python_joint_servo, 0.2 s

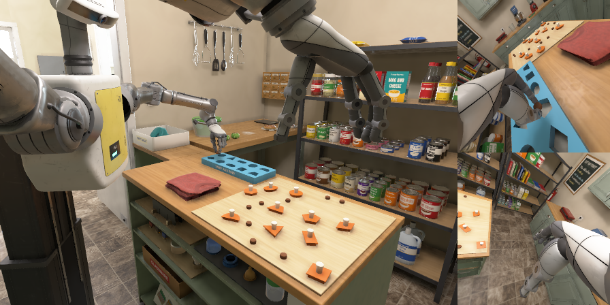R joints 1 124 14 123 101 -54 44, 532 -414 436, 0 0 -100, 100 0 0, 104, tips 9 -10 133, 25 112 135, 7 113 135, -11 113 131. L joints 8 90 -22 73 136 -67 -84, 455 677 95, 3 -4 -100, -57 82 -5, 6, tips 16 -33 134, 17 -64 136, 7 -47 75, -11 -44 67. Torso joints 809. Base. Camera 363 -772 515, 10 95 -28, 99 -10 0
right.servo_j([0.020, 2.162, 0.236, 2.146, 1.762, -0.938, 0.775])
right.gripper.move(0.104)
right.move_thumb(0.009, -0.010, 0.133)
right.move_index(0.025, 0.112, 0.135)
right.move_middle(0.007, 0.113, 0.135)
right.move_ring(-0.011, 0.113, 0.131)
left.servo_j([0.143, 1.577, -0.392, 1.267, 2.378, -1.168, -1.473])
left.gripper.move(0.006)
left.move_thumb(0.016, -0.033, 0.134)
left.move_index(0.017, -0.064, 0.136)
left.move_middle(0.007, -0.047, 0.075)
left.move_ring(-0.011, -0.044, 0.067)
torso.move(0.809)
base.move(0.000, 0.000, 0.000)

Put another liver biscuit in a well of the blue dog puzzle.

right.servo_j([0.017, 2.164, 0.237, 2.145, 1.763, -0.936, 0.775])
left.servo_j([0.127, 1.556, -0.372, 1.156, 2.379, -1.246, -1.551])
left.gripper.move(0.000)
left.move_thumb(0.015, -0.037, 0.133)
left.move_index(0.017, -0.061, 0.135)
